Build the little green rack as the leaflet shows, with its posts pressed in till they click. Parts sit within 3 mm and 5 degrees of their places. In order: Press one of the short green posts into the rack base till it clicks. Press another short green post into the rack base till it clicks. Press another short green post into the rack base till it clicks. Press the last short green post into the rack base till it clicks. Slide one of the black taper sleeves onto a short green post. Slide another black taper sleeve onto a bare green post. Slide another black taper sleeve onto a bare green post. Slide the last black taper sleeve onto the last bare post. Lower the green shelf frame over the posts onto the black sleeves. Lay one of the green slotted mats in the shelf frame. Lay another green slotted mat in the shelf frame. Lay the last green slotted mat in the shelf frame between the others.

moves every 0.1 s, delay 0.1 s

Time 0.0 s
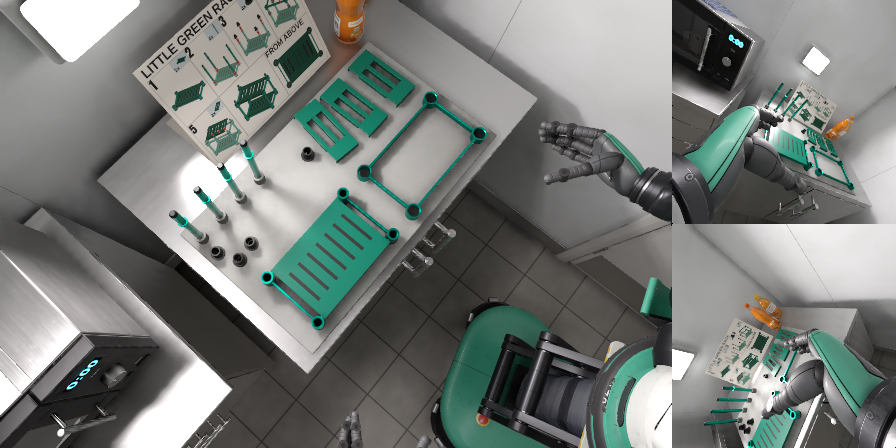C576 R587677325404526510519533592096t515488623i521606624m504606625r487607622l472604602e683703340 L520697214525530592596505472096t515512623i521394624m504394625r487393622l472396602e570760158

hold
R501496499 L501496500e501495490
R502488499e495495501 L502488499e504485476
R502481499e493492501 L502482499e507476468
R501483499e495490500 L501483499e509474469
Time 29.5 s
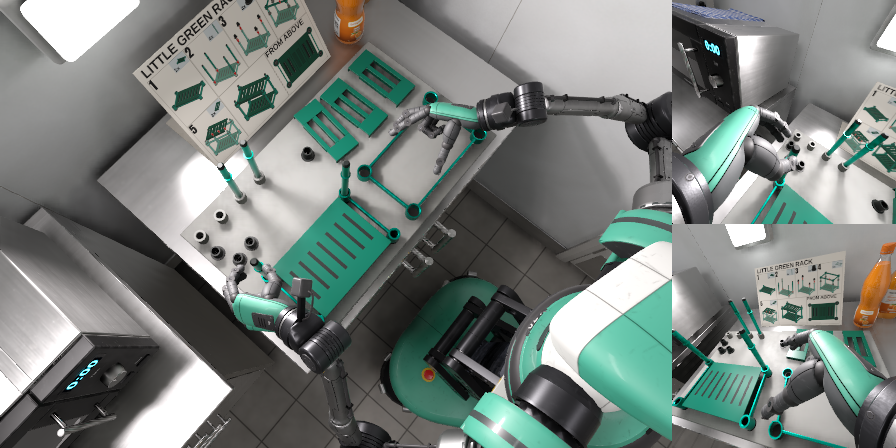C576 R539715343447567448429499571096t515488623i523606624m506606625r490540567l478539559e663713358 L461708279483568571598504520033t516478624i525429625m507431624r490459559l478460553e513743198

L484490544502496499500r500502503
L482497551502496500500r500502503l500499503
L482501553503496500500m500499500r500501503l500500502e499485537
L483507551503496500500
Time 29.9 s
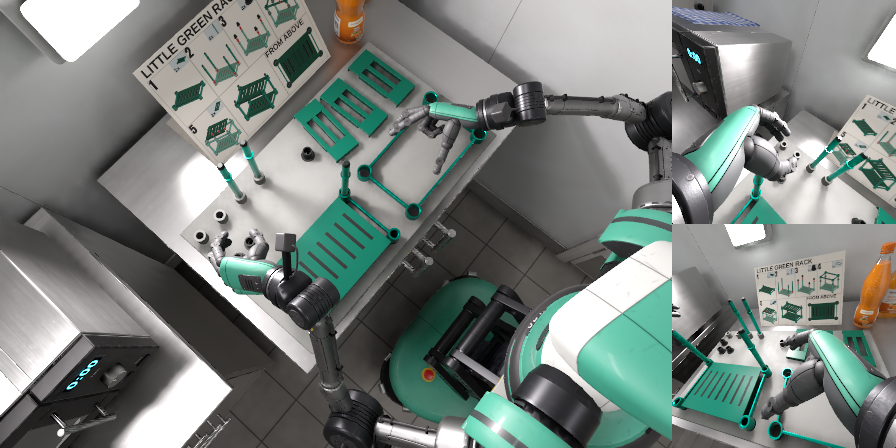C576 R539715343447567448429499571096t515488623i523606624m506606625r490540567l478539559e662713358 L454702295479566572597503525034t515478624i523428626m506429625r490461563l479461558e509735213

L483515547503496500500r500499502
L485526541502496500500
L488533534502496500500
L492529524
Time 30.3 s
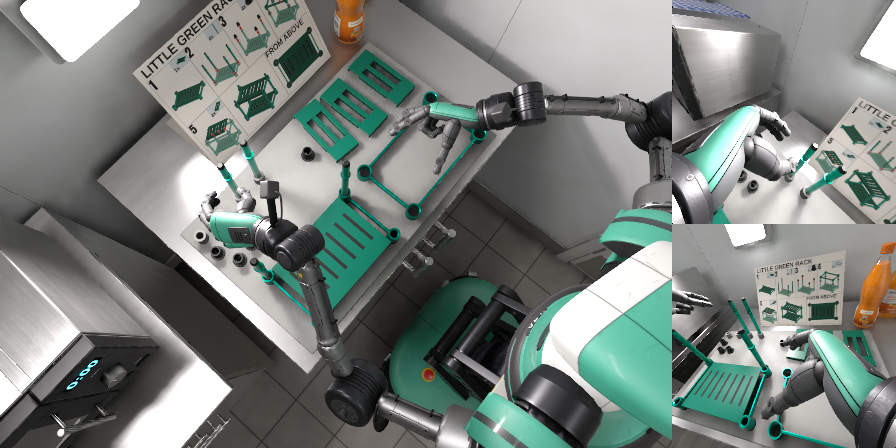C576 R539715343447567448429499571096t515488623i523606624m506606625r490540567l478539559e663713358 L447708315476564573595502530034t515478624i523428626m506428625r490460566l479461559e510731227

L495521515502498501500
L497511507
hold
hold
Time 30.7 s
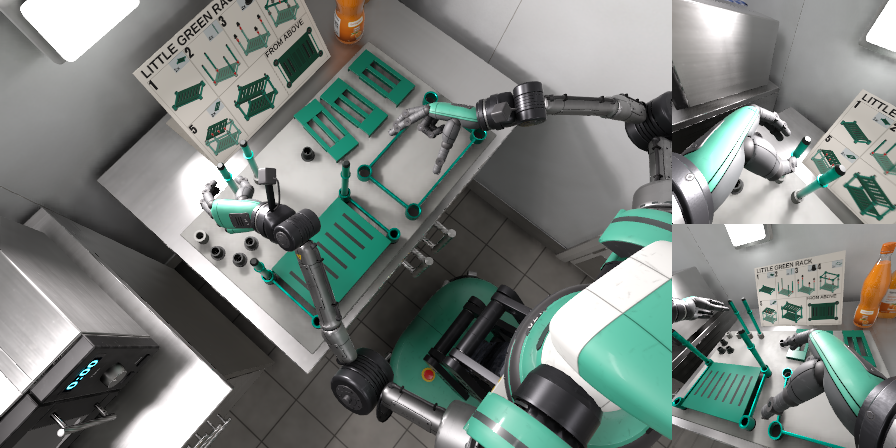C576 R539715343447567448429499571096t515488623i523606624m506606625r490540567l478539559e663713358 L444717323473563573594502533034t515478624i523428626m506428625r490460566l479461559e513733230

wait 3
L500500499
hold
L500499499
L500499499
hold
L500500500t500498500i500503500m500503500
L499502503i500502500m500501500
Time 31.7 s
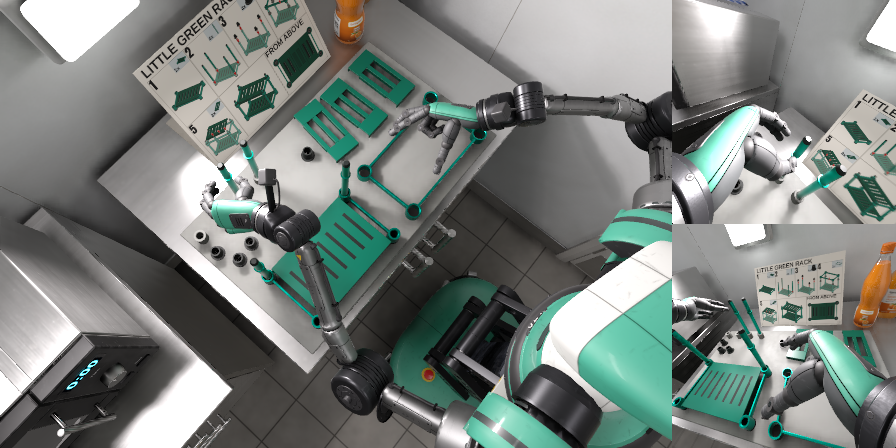C576 R539715343447567448429499571096t515488623i523606624m506606625r490540567l478539559e663713358 L444717322473562573594502533034t515478624i523428626m506428625r490460566l479461559e513733230

L498504506t500493499i500504499m500503499r500500499l500500499
L497507509t500497500i500503500m500503500r500500501l501500500
L496510512t500496499i500503499m500503499r500500499
L496510513t500501500i500501500m500501500r500500501l500500501
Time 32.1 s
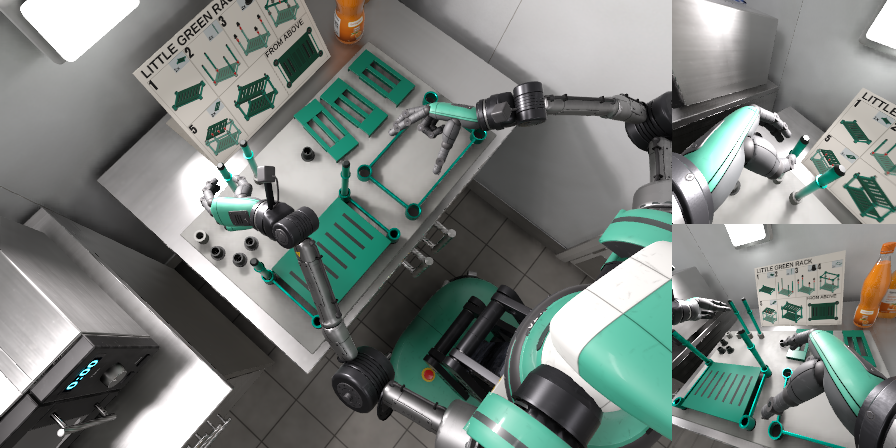C576 R539715343447567448429499571096t515488623i523606624m506606625r490540567l478539559e663713358 L443719325473562573594502533026t515473624i523432625m506432625r490460565l479461559e513733232

L496509511t500499500i500501500r499500500
L497506507500500500500t500494499i500503500m500503500r500500498l500499498
L499503505t500498501m500503501r500499500l501500500
L500501502t500498501i500504501m500504501r500500501
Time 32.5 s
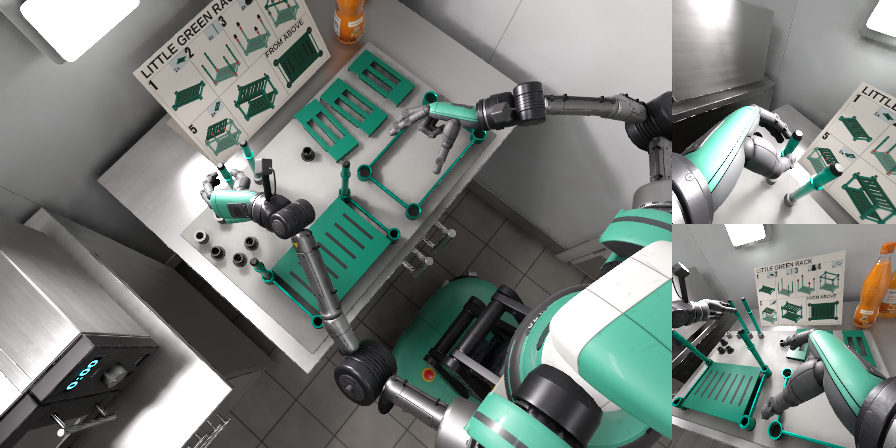C576 R539715343447567448429499571096t515488623i523606624m506606625r490540567l478539559e663713358 L441723329473563573594502533022t515471623i523435625m506433625r490460565l479461559e514732235

Lt500499501i500503501m500504501l500500501
Lt500496500i500504500m500505500
Lt500495500i500507500m500506500
Lt500495500m500506500
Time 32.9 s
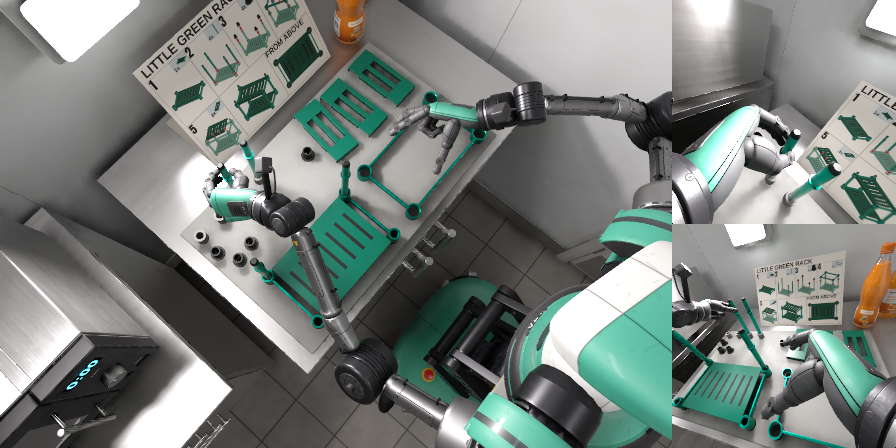C576 R539715343447567448429499571096t515488623i523606624m506606625r490540567l478539559e663713358 L441723330473563573594502533014t515468624i523439626m506439626r490460566l479461560e514732235

Lt500498499i500502499m500502499
Lt501491497i499504498m500503498r500500499l500500499
L500499500t501484495i499506497m499505497r500500497l500500497
L500494500t502481493i498509496m499507496l501500497
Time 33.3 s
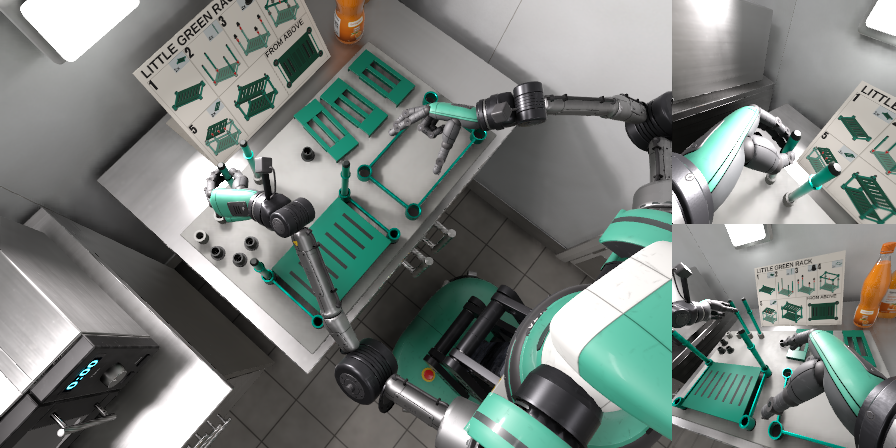C576 R539715343447567448429499571096t515488623i523606624m506606625r490540567l478539559e663713358 L441723330473563573594502533011t515468625i524441626m507442626r490460566l479461559e514732235

L500488500t502483494m499508496r500500497
L500478500t502483494i498510496r500500497l501499498e495487503
L502470499i499510497l501499498
L507469497500502500500r500500497l500500498
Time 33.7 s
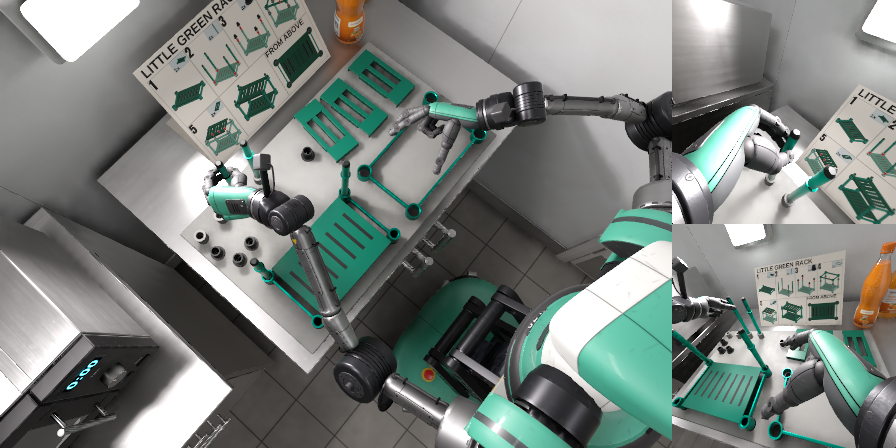C576 R539715343447567448429499571096t515488623i523606624m506606625r490540567l478539559e663713358 L441718330473563573594501533009t515466624i523441625m506442625r490460562l479460556e514729236

L516474495500506500500l500500498
L529482491499511500500r500499497l500500498
L540491488499514500500
L548497485499517501500r500499498l500499498e499521476
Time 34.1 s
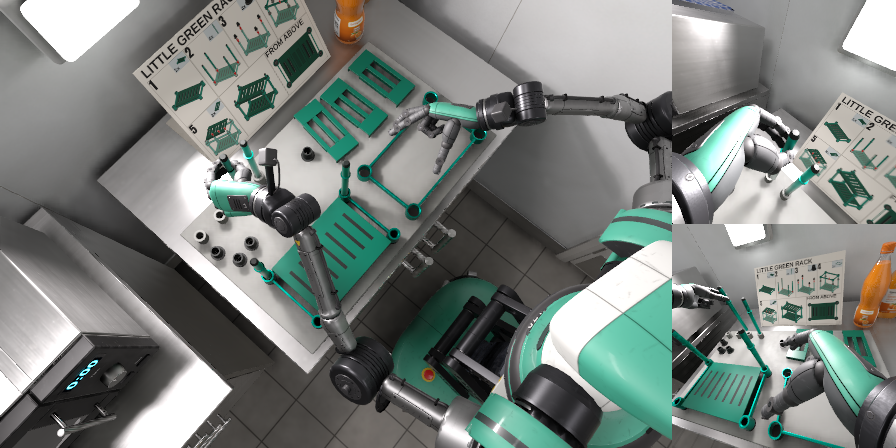C576 R539715343447567448429499571096t515488623i523606624m506606625r490540567l478539559e663713358 L448707328479563575597502525009t515466624i524441626m506442625r490460559l479460553e512728235

L551499484499518501500e500521475
L552500484499519500500e501519477
L553500486499519500500r500499499l500499499e503517481
L553500486499519500500e503514482
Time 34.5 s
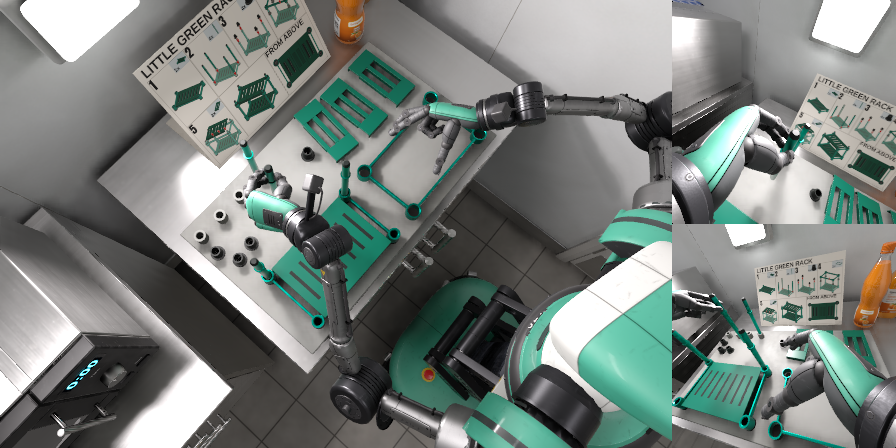C576 R539715343447567448429499571096t515488623i523606624m506606625r490540567l478539559e663713358 L470707322497564577600503501009t515466624i524441626m506442625r490459557l478459552e512736225

L553500485499519500500
L552500485499519500500i497510496m500507497r499499499
L552500486499520500500
L552500486499520500500
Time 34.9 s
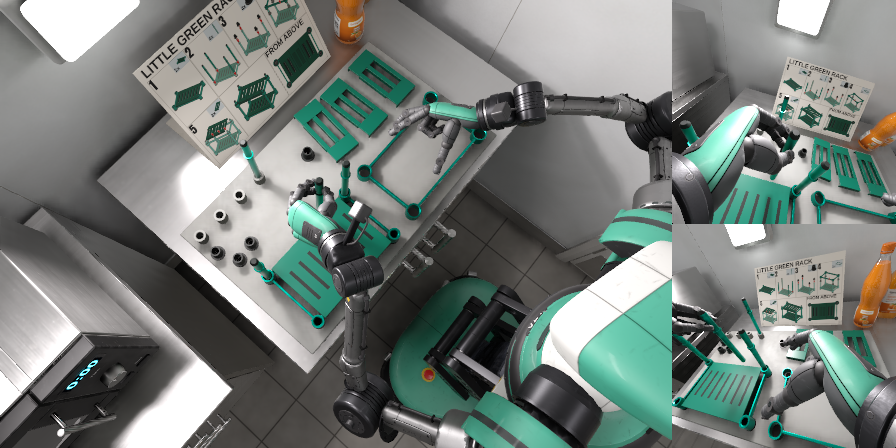C576 R539715343447567448429499571096t515488623i523606624m506606625r490540567l478539559e663713358 L493707317517565574597503475009t515466624i524441626m506442625r490458556l478458551e514742219

L553500486499519500500
L553500486499519500500
L550501487499518500500
L542503489499515500500
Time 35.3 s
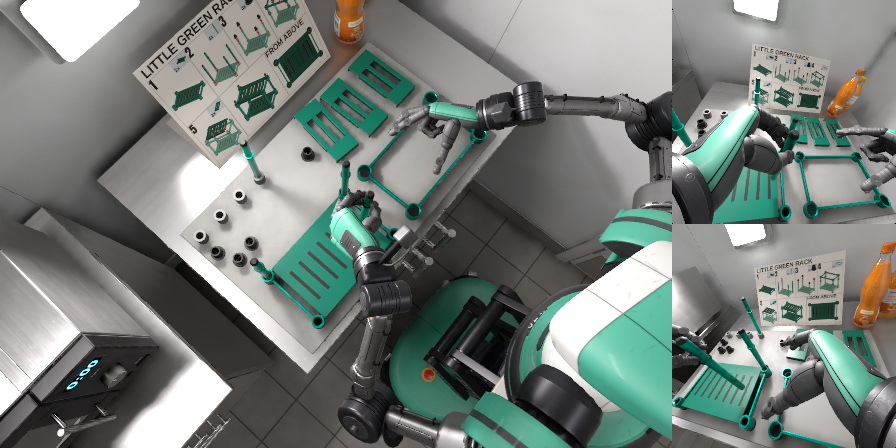C576 R539715343447567448429499571096t515488623i523606624m506606625r490540567l478539559e663713357 L516707311536566566586503450009t515466624i523441625m506442625r490458556l478458551e516746216

L532506492499512500500
L519507495499508499500
L508506498
hold
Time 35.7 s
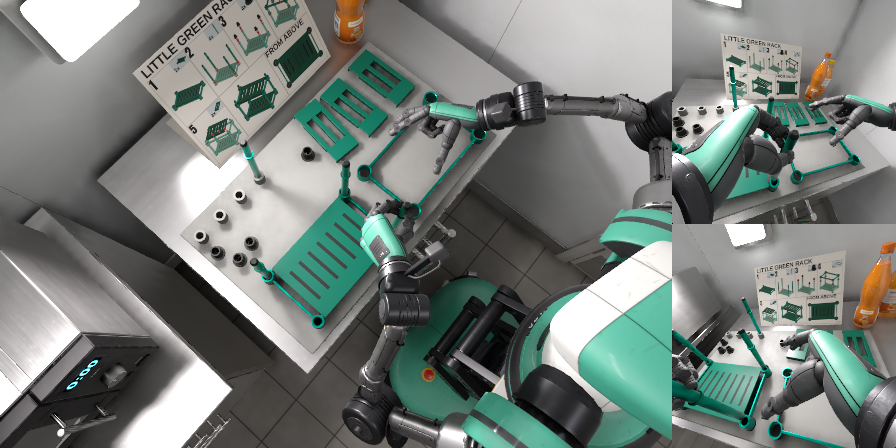C576 R539715343447567448429499571096t515488623i523606624m506606625r490540567l478539559e663713358 L530709307547566558576503436009t515466624i523441625m506442625r490458556l478458551e519748215

hold
hold
hold
L500500500
L500501501
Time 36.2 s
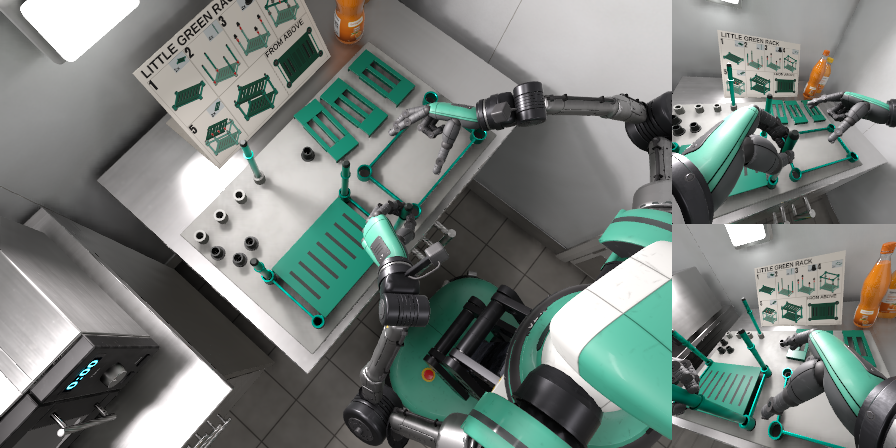C576 R539715343447567448429499571096t515488623i523606624m506606625r490540567l478539559e663713358 L530710307548566558576502435009t515466624i523441625m506442625r490458556l478458551e519749214

L500503501499500499500
L500504501
L500507500
L500511500
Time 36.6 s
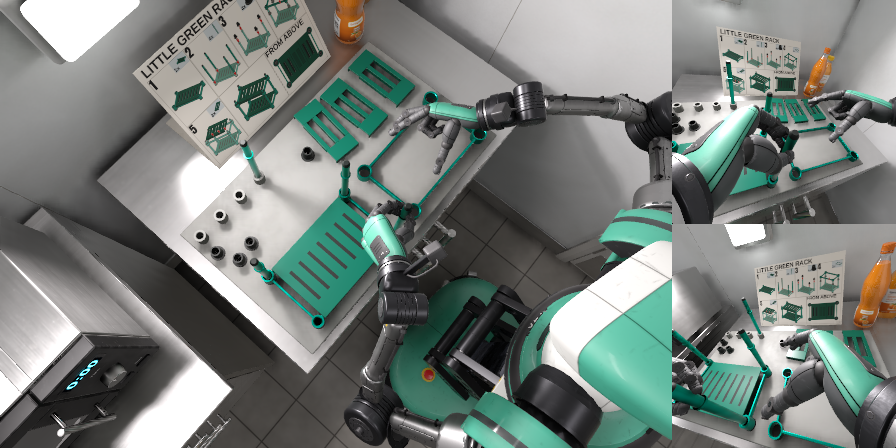C576 R539715343447567448429499571096t515488623i523606624m506606625r490540567l478539559e663713357 L530711308548566557576501435009t515466624i523441625m506442625r490458556l478458551e519749214

L500516500
L500520500
L500522499
L500521499
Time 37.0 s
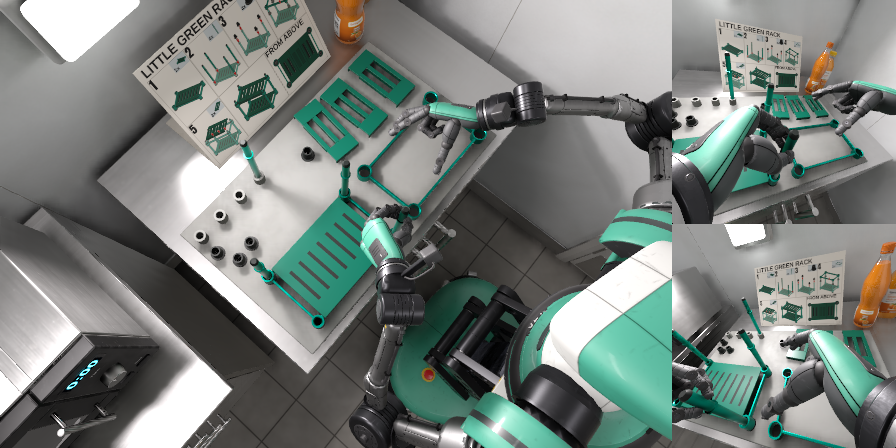C576 R539715343447567448429499571096t515488623i523606624m506606625r490540567l478539559e663713357 L530719308548566557576501435009t515466624i523441625m506442625r490458556l478458551e522753210

L500517500
L500516500
L500516501
L499515502497500499500
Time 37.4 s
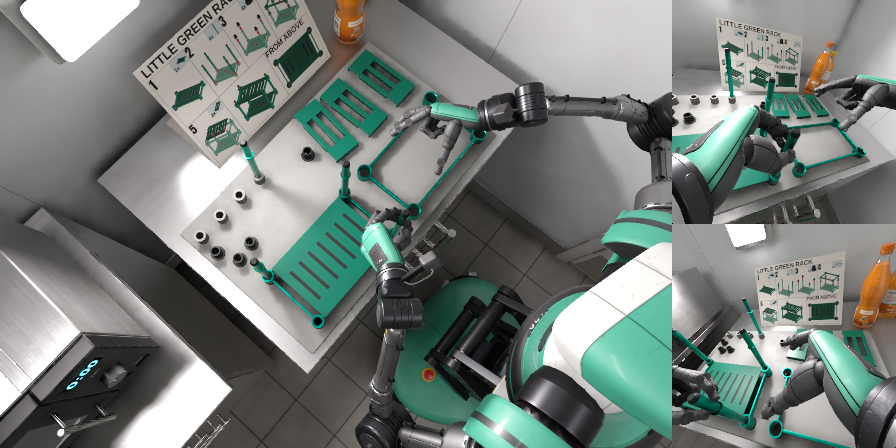C576 R539715343447567448429499571096t515488623i523606624m506606625r490540567l478539559e663713357 L530722307548565559576503435009t517466624i523441625m507442624r490458556l478458551e525756206

hold
hold
L499513502t500487496i499508498m499506498
L499511502t500496499i500503499m500502499
L499507502t500501500i500499500m500499500
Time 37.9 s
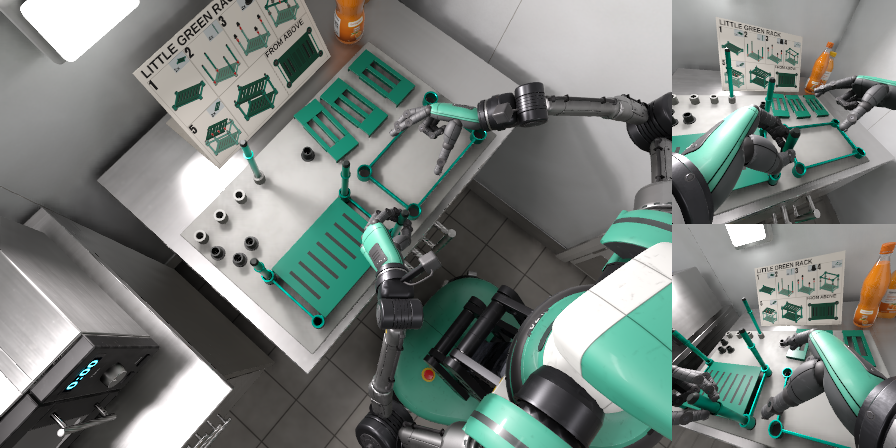C576 R539715343447567448429499571096t515488623i523606624m506606625r490540567l478539559e663713357 L530722307548565559576503435009t517466624i524441626m507442624r490458556l478458551e525756205

L498502501t500501500
L495494497t500501500i499498500m500498501
L490487493499499500500t500502500i500498500m500497501
L481483494500496500500t499505500i500494500m500493501r500501501l500501501
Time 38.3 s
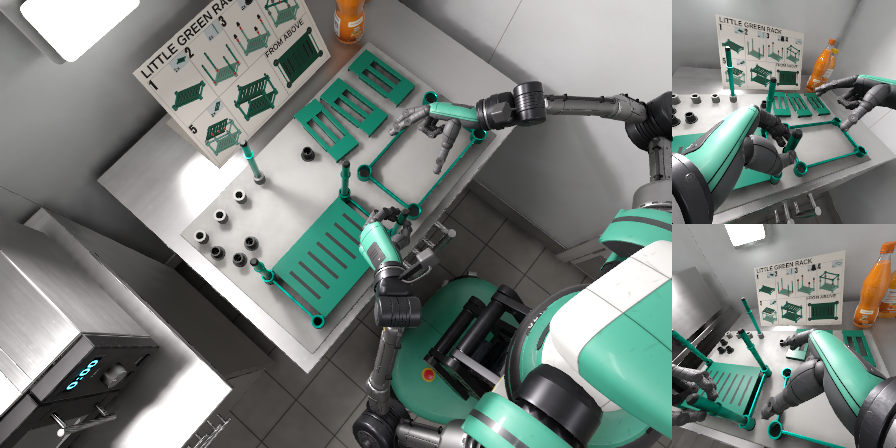C576 R539715343447567448429499571096t515488623i523606624m506606625r490540567l478539559e663713358 L529721307548566557576501435014t517468624i523439626m507440624r490458556l478458551e524755207

L472484499500493500500t499509500i500490500m500490501r501503503
L462490509501489499500t498508500m499491501r500501506l501502505
L454496517501485499500r500501505l501501503
L451500521501483500500l501501506
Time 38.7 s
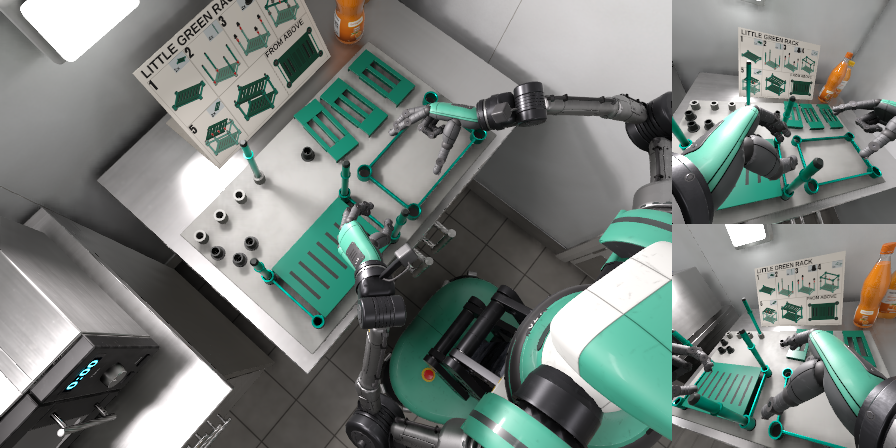C576 R539715343447567448429499571096t515488623i523606624m506606625r490540567l478539559e663713357 L515716308541565563584501445032t516477624i523429626m507430625r490460560l478460554e520751209

L451500523502482500500r500500502
L450501523502481500500r500500502l500501504
L450501524502481500500r500500502
L450501524501481500500r500500502
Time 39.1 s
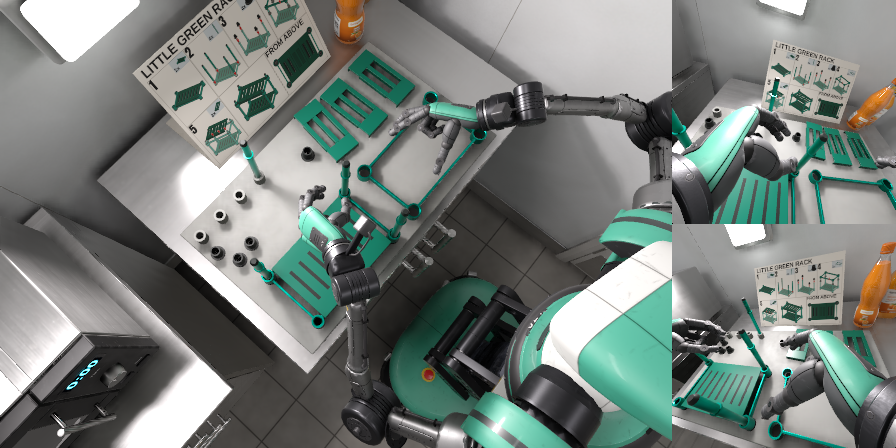C576 R539715343447567448429499571096t515488623i523606624m506606625r490540567l478539559e663713358 L493716317524564573595501468034t515478624i523428626m506429625r490460564l478461559e518748215

L451501524501482500500r500500502
L450500524502482501500e496485523
L451501524502481501500e496483524
L452500523502481500500
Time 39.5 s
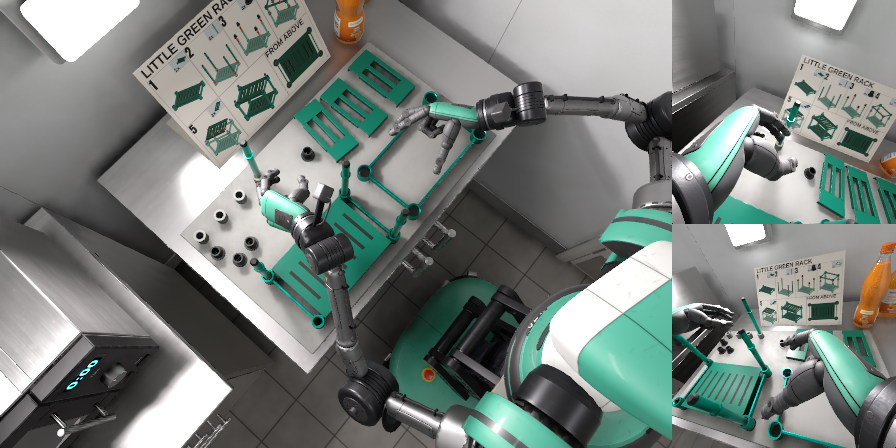C576 R539715343447567448429499571096t515488623i523606624m506606625r490540567l478539559e663713358 L471716327505563578600501493034t515478624i523428626m506429625r490460566l478461560e516742224

L456500522501483500500
L467500517501487500500
L479500511501491501500e498485511
L490500505e496491503
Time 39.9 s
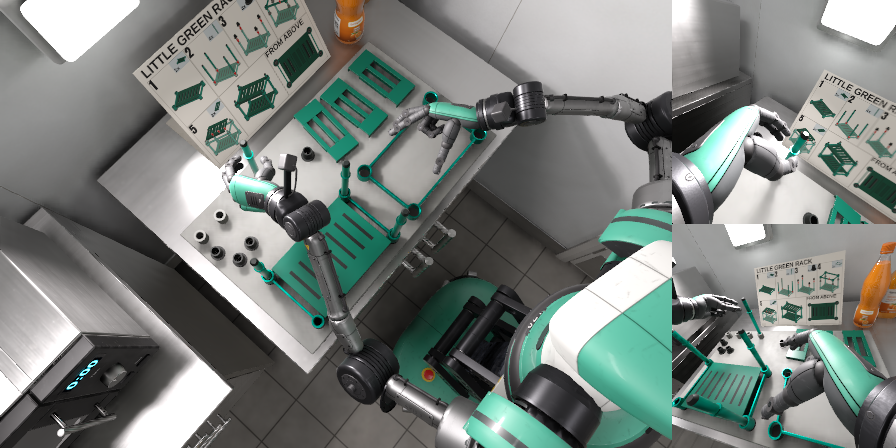C576 R539715343447567448429499571096t515488623i523606624m506606625r490540567l478539559e663713358 L454717335489562578599501514034t515478624i523428626m506429625r490460566l478461560e516734235

L496499501
hold
hold
hold
hold
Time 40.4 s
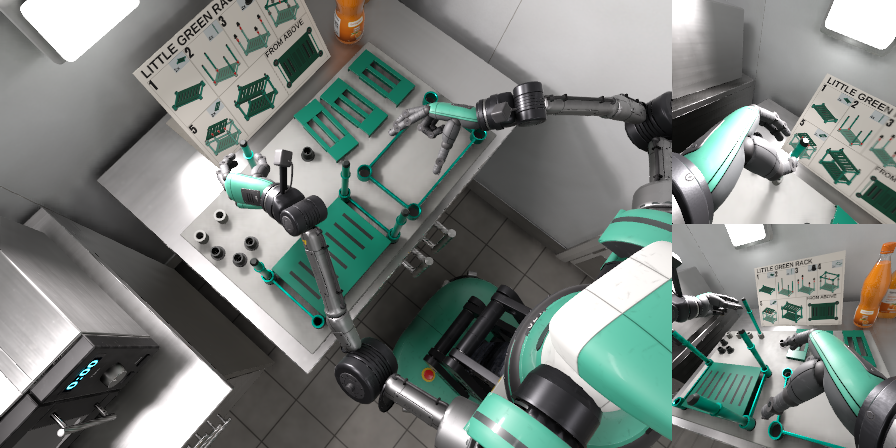C576 R539715343447567448429499571096t515488623i523606624m506606625r490540567l478539559e663713358 L452716336486561578599502516034t515478624i523428626m506429625r490460566l478461560e515732235

L500502502t500495500i500505500m500504500
L500505505t500495499i500503499m500502499e497495500
L499509509499499499500t500499500i500503500m500502500e496492500
L498511511t500498500i500502500m500501500e498493503
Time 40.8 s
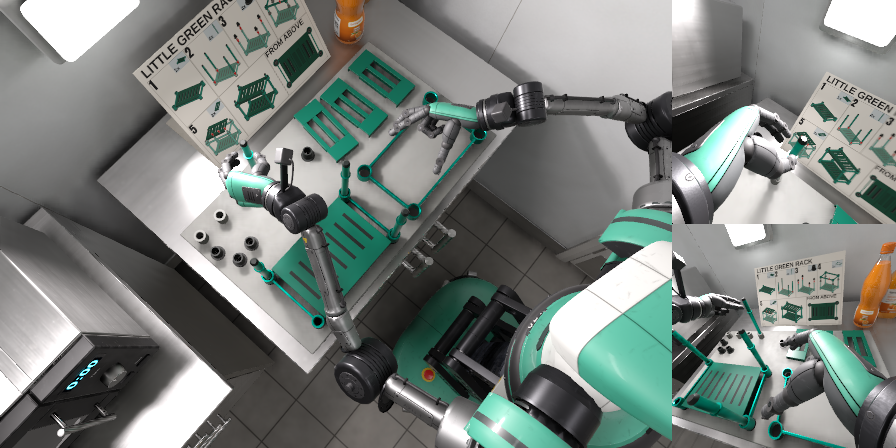C576 R539715343447567448429499571096t515488623i523606624m506606625r490540567l478539559e663713358 L452718337486562578599502516027t515474624i523432625m506432625r490460566l478461560e514731235

L499511512499500500500t500492498i500505499m500504499r500499498l501499498
L500510511t500497500i500504500m500504500r500500501l501500500
L499506508t500498500i500504500m500504500r500500501
L499503504i500503501m500503501l500500501
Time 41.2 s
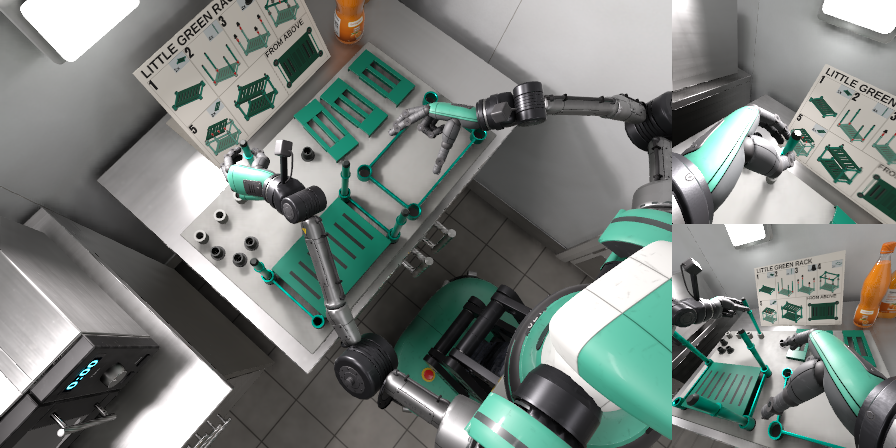C576 R539715343447567448429499571096t515488623i523606624m506606625r490540567l478539559e663713358 L452723342486563577599501517019t515470623i523436625m506435625r490460566l479461559e514729238

Lt500498501i500505500m500504500
L500500500i500505500m500504500
L500500500t500497500i500506500m500505500
Lt500495500i500506500m500504500
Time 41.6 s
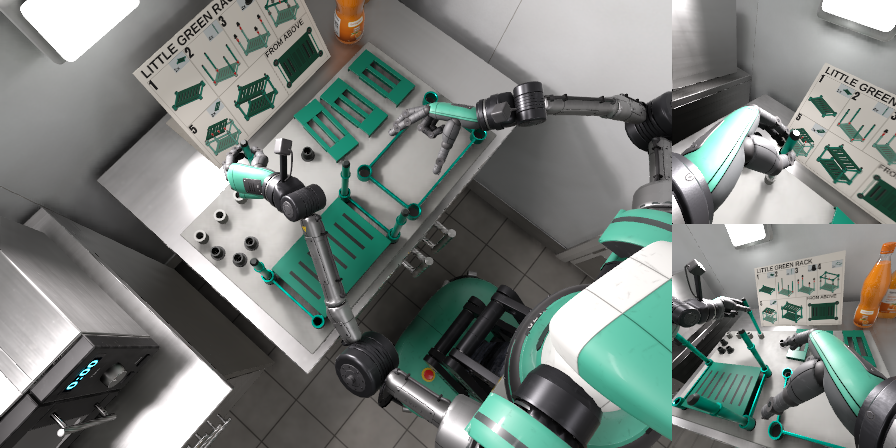C576 R539715343447567448429499571096t515488623i523606624m506606625r490540567l478539559e663713358 L451723343486563577599502517013t515469625i524441626m506440625r490460566l479461560e515729238

Lt500499500i500500499m500505500
Lt500494498i499504498m500502499
L500499500t501487496i499507498m500504498r500500497l500500498
L500495500t501481494i498510497m500506496l501500497
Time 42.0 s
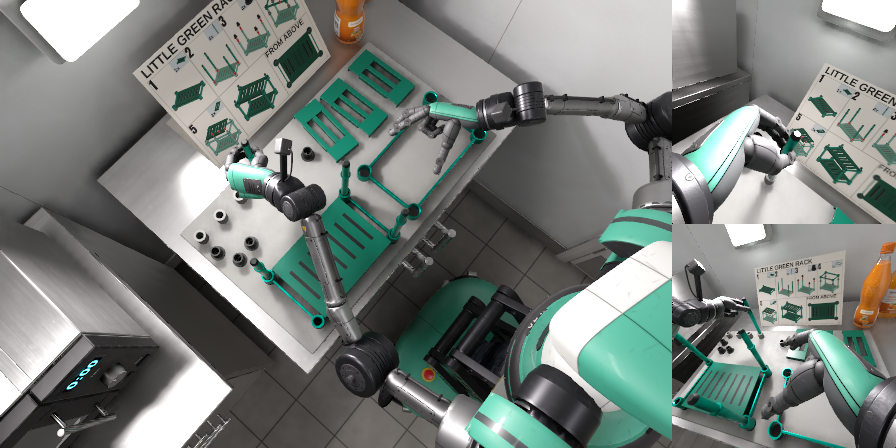C576 R539715343447567448429499571096t515488623i523606624m506606625r490540567l478539559e663713358 L451723343486563577599502517011t515469625i524443625m506442626r490460566l479461560e515729238

L500488500m499507496r500500497
L501477500t502482494i498510496m499508496r500500497l501499497
L501469498r500500497
L504466492r500500497l500500498e492484498
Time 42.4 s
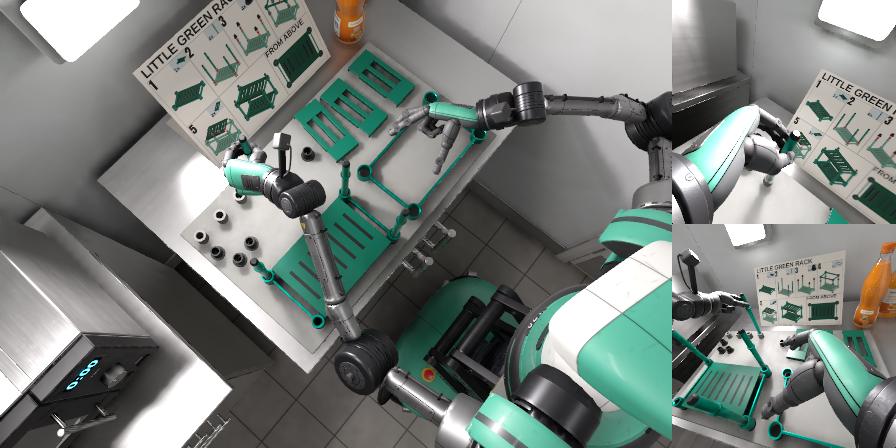C576 R539715343447567448429499571096t515488623i523606624m506606625r490540567l478539559e663713358 L451717343486563577599501517009t515468624i524444626m506443625r490460562l479460556e514727240

L507468484r500500497l500500498e490490490
L512473470e490501481
L516479459500502500500t503482494m500507497r500499497l500499498
L519485452500505500500
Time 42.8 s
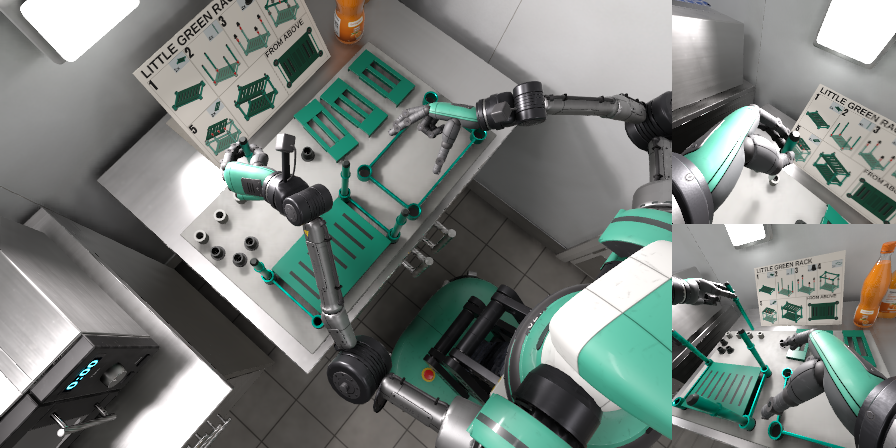C576 R539715343447567448429499571096t515488623i523606624m506606625r490540567l478539559e663713358 L455704334486562577599502517009t515467624i524444626m506443625r490460559l479460553e511723236

L520491448499508500500
L521495447498512500500r500499499l500499499
L521498447498515500500e494515452
L520500447498516500500e497513450
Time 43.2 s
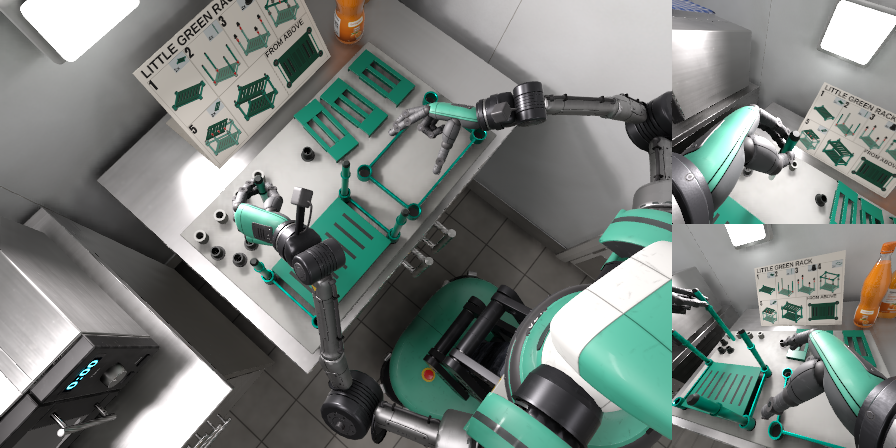C576 R539715343447567448429499571096t515488623i523606624m506606625r490540567l478539559e663713357 L465700313496563577600502504009t515467624i524444626m506443625r490459557l478459552e508731220

L520501447498517500500i498510496r499499499l500500499e501511451
L521500447498517500500
L521500447498516500500
L521502447498515500500
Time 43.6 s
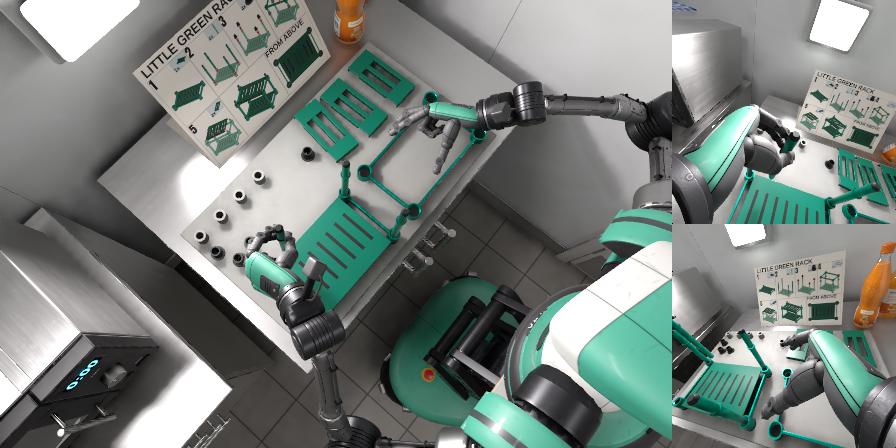C576 R539715343447567448429499571096t515488623i523606624m506606625r490540567l478539559e663713357 L474701291513565575598502481009t515467624i525444626m506443625r490458556l478458551e508736200

L521504448498513500500e513506453
L520509449498510500500
L520513451499506500500
L517516459
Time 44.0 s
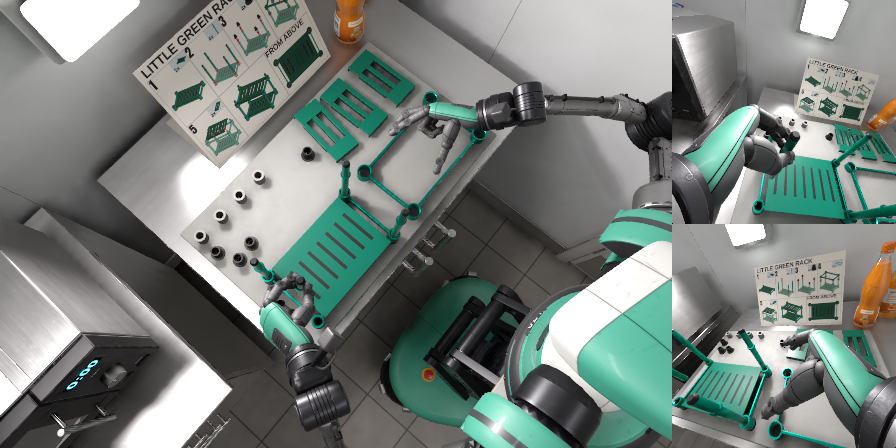C576 R539715343447567448429499571096t515488623i523606624m506606625r490540567l478539559e663713358 L483703269524566571594502466009t515467624i525444626m506443625r490458556l478458551e515740181

L513517469
L507514482
L503510492t504482494r500499500
hold
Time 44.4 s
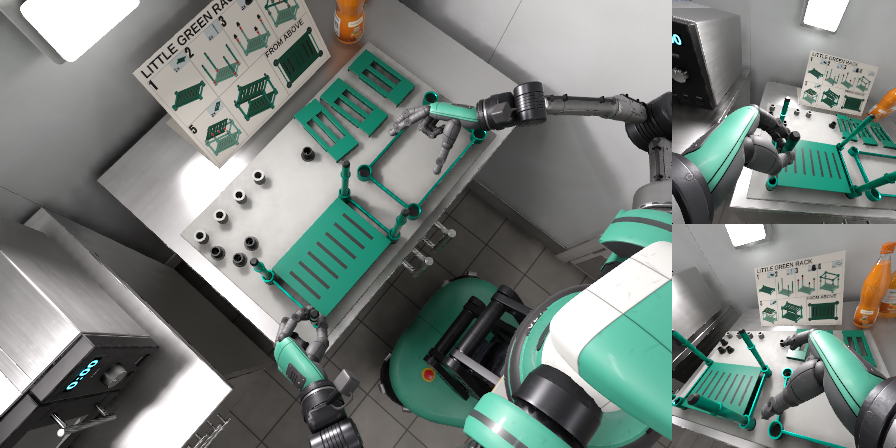C576 R539715343447567448429499571096t515488623i523606624m506606625r490540567l478539559e663713358 L488709258525566571594502465009t515467624i525444625m506443625r490458556l478458551e525748174

hold
hold
L500500499
L499501500500500499500
L499502500500500498500
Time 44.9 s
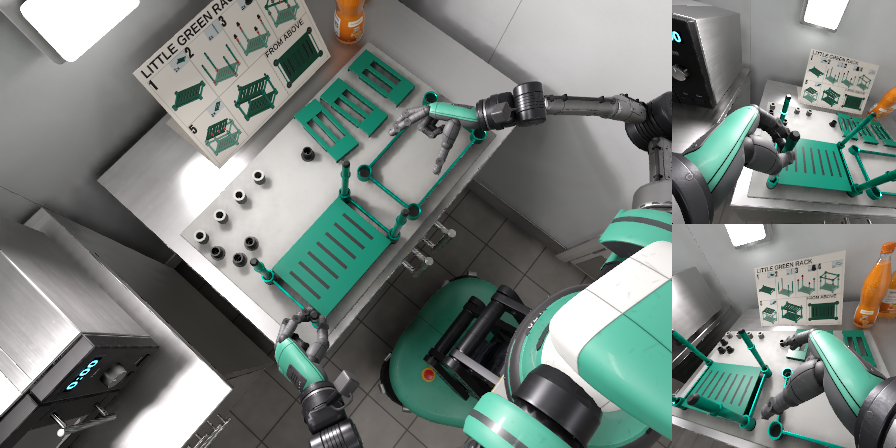C576 R539715343447567448429499571096t515488623i523606624m506606625r490540567l478539559e663713358 L488710258525566570594502465009t516468624i525444626m506443625r490457556l478458551e526749174

L499503501500500497500
L499504500500500497500
L499505500
L500505500
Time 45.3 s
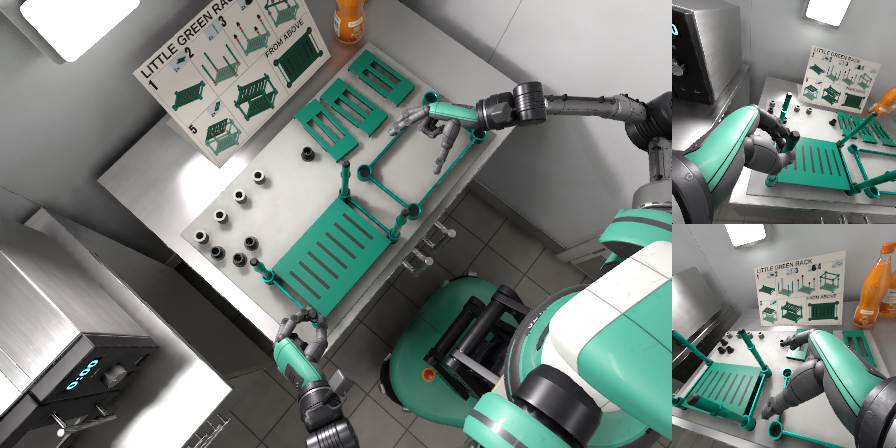C576 R539715343447567448429499571096t515488623i523606624m506606625r490540567l478539559e663713358 L488712258528565570594498465009t516468624i525444626m506443625r490457556l478458551e527749174

L500505500
L500506500
L500506500
L500505500
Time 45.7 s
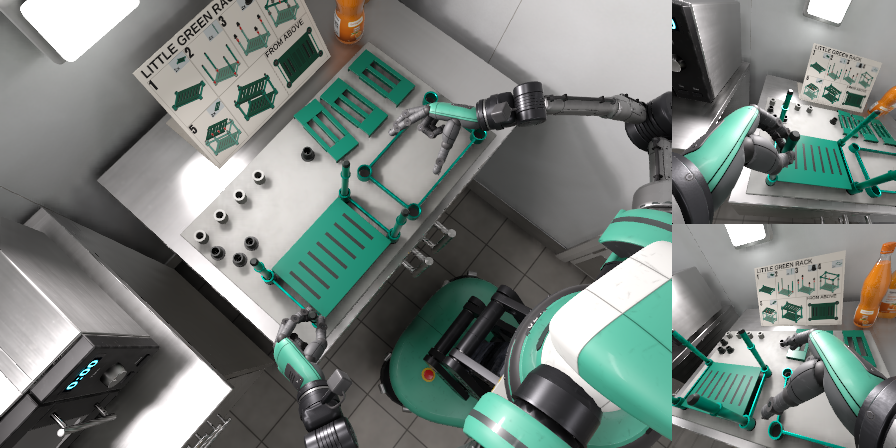C576 R539715343447567448429499571096t515488623i523606624m506606625r490540567l478539559e663713358 L488714258528565570594498465009t516468624i525444626m506443625r490457556l478458551e528751174

L500505499
L501505499
L501505500
L500505500
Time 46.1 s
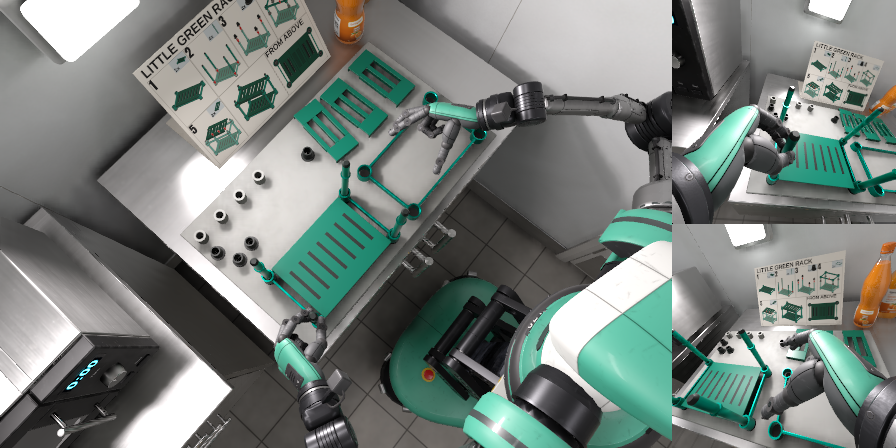C576 R539715343447567448429499571096t515488623i523606624m506606625r490540567l478539559e663713358 L488717258528565570594498465009t516468624i525444626m506443625r490457556l478458551e530752174

L500506500
L500505500
L500505500t504481494i497511496
hold
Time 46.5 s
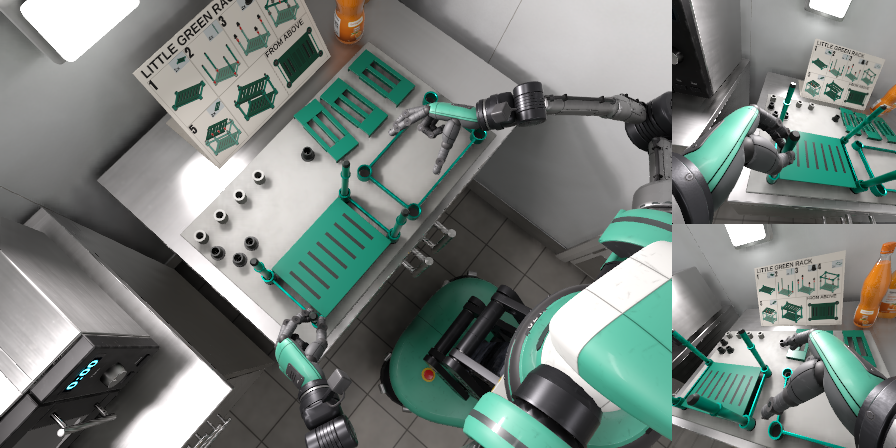C576 R539715343447567448429499571096t515488623i523606624m506606625r490540567l478539559e663713358 L488719258528565570594498465009t516468624i525444626m506443625r490457556l478458551e532754173

hold
L501500500
hold
hold
